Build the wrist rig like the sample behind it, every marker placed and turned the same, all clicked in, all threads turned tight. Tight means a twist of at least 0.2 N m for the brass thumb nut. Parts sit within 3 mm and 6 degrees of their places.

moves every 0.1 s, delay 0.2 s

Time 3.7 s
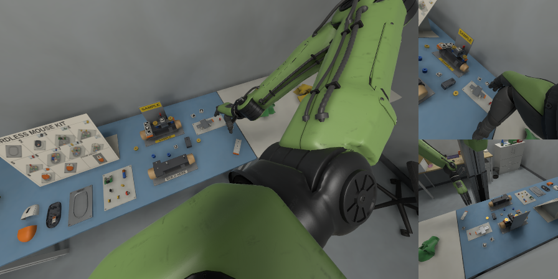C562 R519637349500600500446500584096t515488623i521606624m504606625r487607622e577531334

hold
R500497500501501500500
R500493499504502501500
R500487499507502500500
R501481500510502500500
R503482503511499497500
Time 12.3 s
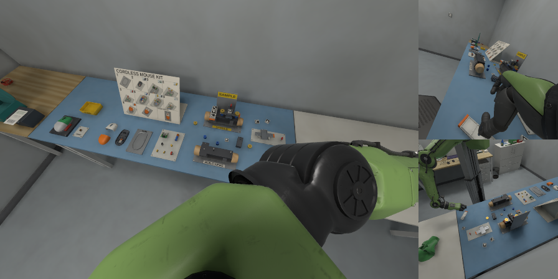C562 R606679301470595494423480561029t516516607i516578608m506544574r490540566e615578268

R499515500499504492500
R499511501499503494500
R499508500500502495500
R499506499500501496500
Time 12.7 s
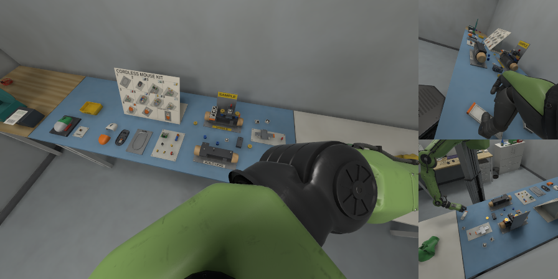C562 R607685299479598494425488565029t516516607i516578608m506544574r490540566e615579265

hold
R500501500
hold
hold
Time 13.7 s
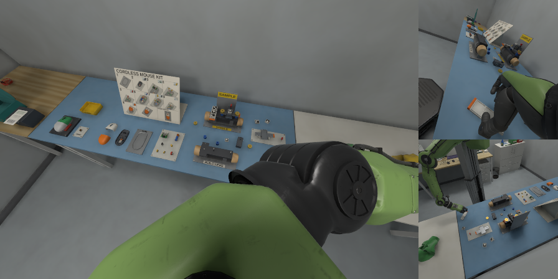C562 R607690299487599495427494568029t516516607i516578608m506544574r490540566e614579264

R499519503502506492500
R499517502502506494500
R499514501502505496500
R500511500502504497500
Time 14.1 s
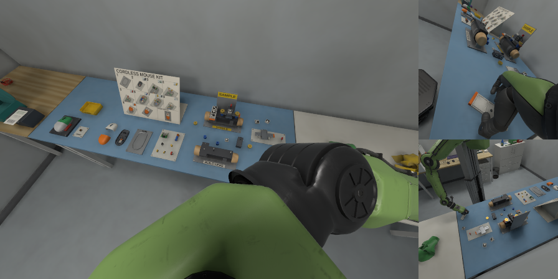C562 R607698301497600499433499574029t516516607i516578608m506544574r490540566e612584261

R500509500501504498500
R499506499501503499500
R499504500501502500500
R500503500
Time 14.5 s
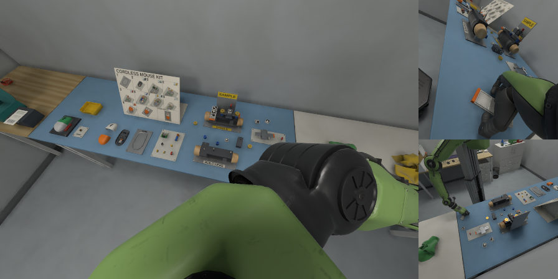C562 R607703301501600501438500578029t515516607i516578607m506544574r490540566e610589258

hold
Rt501499500
hold
hold
R500500500
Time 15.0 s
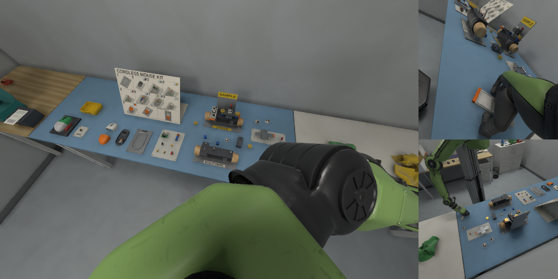C561 R608703301501600501439500579029t515517607i516578607m506544574r490540566e610589258

R500499500500499501500t501503500i500496501
R500499500t502512500i501489501
Ri501488501
Rt501509499i501489500
Rt499497499i500499499
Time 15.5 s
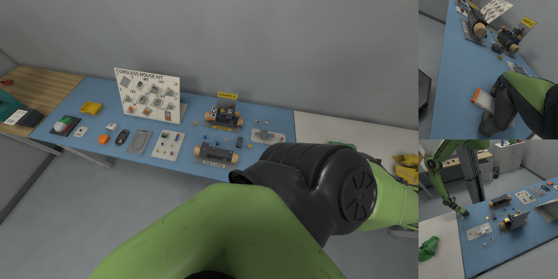C562 R607702301500600501438500578023t516520607i516573608m506544574r490540566e610589257

R500500499t500500498i501496497m500500498r500500498
Rt500504497i501494496m500500497r500500497
Rt501506498m500500497r500500497
Rt500508498i501492498m500500497r500500497
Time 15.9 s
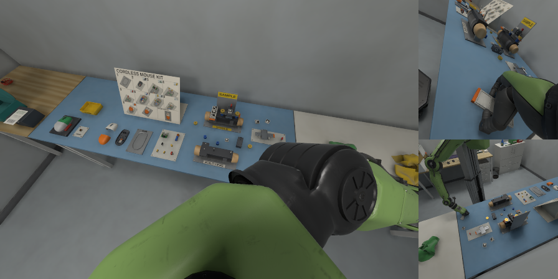C562 R607702301500600501438499578020t516521607i517569607m506544574r490540566e610589258

Rm500500497r500500497
R500498500m500500497r500500497
R500493500499498500500m500500497r500500497
R501487500498495501500
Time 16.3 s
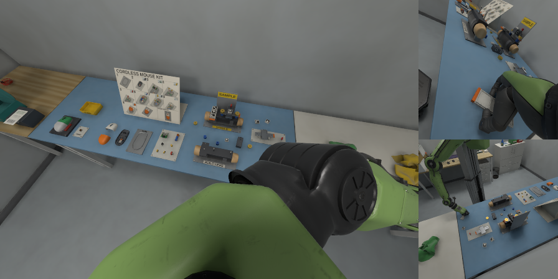C562 R607702301500600501438500578019t517523607i517569608m506544570r490540562e610589258

R501479501498492504500m500500497r500501497
R501474501498490507500
R500470501498489511500m500500497
R500468502499490513500m500501498r500501499
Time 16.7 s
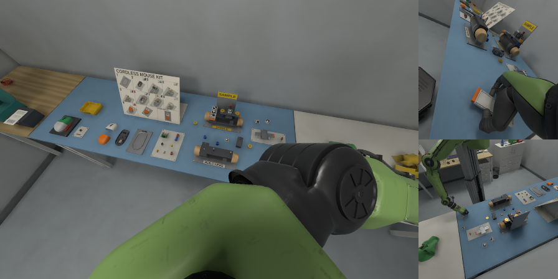C562 R607698301498600498433500574019t517523607i517569608m506544566r490541558e612584261

R496468509499490514500
R489470518500490513500
R479480531500491507500
R471489539500494500500
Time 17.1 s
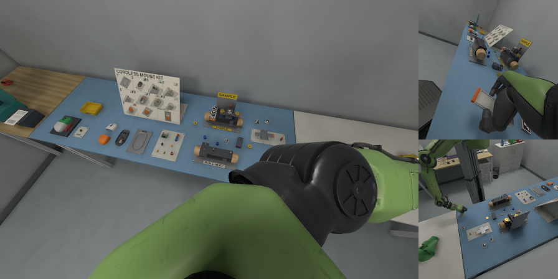C562 R606685303481598495423489563019t517523607i517569608m506545563r490542556e615578268

R464495542500496496500
R462496540500496494500
R460495536501496493500
R458494534502497493500
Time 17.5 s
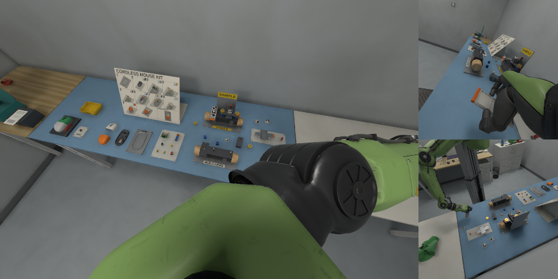C562 R593679319479598492417487555019t517523607i517569608m506545563r490542556e614572283

R455492531502497493500
R454489527502497492500
R460489520502497493500
R467489514503498495500
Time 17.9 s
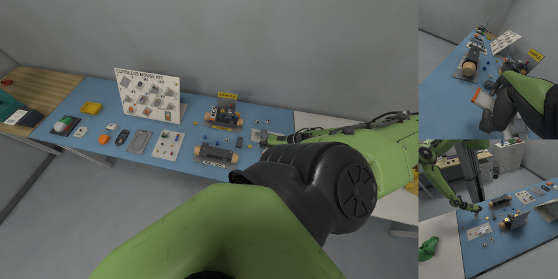C562 R578677332489599493414494550019t517523607i517569608m506545563r490542556e612567292

R475491509502498497500
R482493505502499498500
R490496502501499499500
R496498501
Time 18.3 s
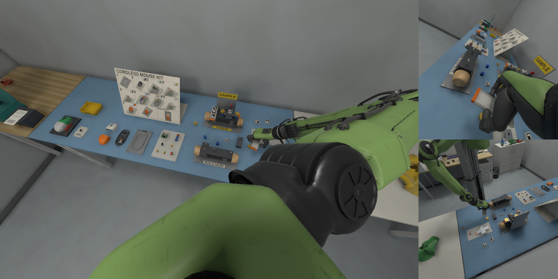C562 R564672338497600495412500547019t517523607i517569608m506545563r490542556e609562302

R499500500500500500500
hold
hold
R500500500
